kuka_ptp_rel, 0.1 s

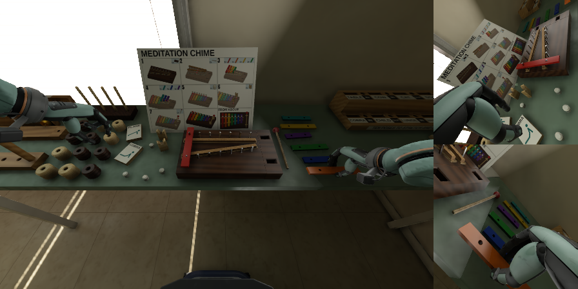R joints 48 110 -48 131 71 -47 73, 469 -364 827, 0 0 -100, 100 3 0, 19, tips 12 21 104, 18 53 105, 3 53 106. L joints 67 105 -41 120 122 -62 20, 493 301 949, 0 0 -100, -82 58 0, 17, tips 12 -19 105, 12 -60 106, 5 -37 62. Torso joints 133. Base. Head 0 34. Camera 227 -1 1232, 64 0 -77, 0 -100 0

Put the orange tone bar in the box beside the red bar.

R: PTP_REL {A1 1.34, A2 0.92, A3 1.27, A4 -0.41, A5 6.75, A6 0.66, A7 -8.10}
R: GRIP(4.5)
L: PTP_REL {A1 0.04, A2 -0.15, A3 -0.01, A4 -0.07, A5 -0.06, A6 -0.12, A7 0.09}
L: GRIP(16.9)
